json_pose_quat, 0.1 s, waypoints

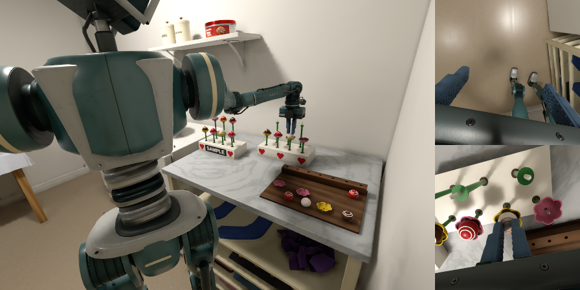R 238 -710 163, 0 0 -100, -89 -46 1, 13. L 473 318 269, 0 0 -100, 0 -100 0, 110. Base. Camera -513 -33 508, 87 -32 -38, -38 -92 -8
{"right": {"position": [0.238, -0.710, 0.163], "rotation": [0.002, 0.854, -0.521, -0.002], "gripper": 0.013}, "left": {"position": [0.473, 0.318, 0.269], "rotation": [0.001, 1.000, 0.001, 0.000], "gripper": 0.110}, "base": [0.000, 0.000, 0.000]}

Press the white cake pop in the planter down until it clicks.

{"right": {"position": [0.245, -0.710, 0.160], "rotation": [0.000, 0.857, -0.516, -0.003]}, "left": {"position": [0.473, 0.317, 0.269]}}
